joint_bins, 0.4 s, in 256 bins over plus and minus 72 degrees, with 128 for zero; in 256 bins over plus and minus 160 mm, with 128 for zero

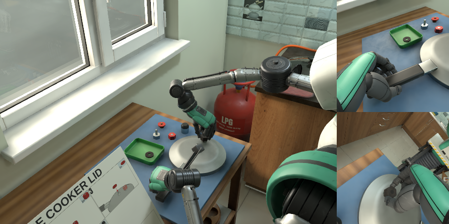R joints 99 10 -105 52 113 -113 -159, 515 -103 70, 0 1 -100, -93 -36 0, 11, tips 16 28 124, 15 63 125, 6 45 62, -10 43 56, -22 41 51. L joints 14 40 -17 128 30 -70 53, 477 145 45, 9 -40 -91, -99 -12 -4, 26, tips 16 -25 124, 21 -66 126, 4 -66 125, -12 -65 122, -28 -64 109. Torso joints 230. Base. Camera -2 690 819, 54 -62 -56, -76 -64 -3

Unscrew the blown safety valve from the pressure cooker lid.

129 128 127 134 119 127 113 33 128 112 133 125 145 134 128 128 128 128 128 128 128 128 128 128 128 128 128 128 128 128 29 128 128 128 128 128 128 128 128 128 128 128 128 128 128 128 128 128 128 128
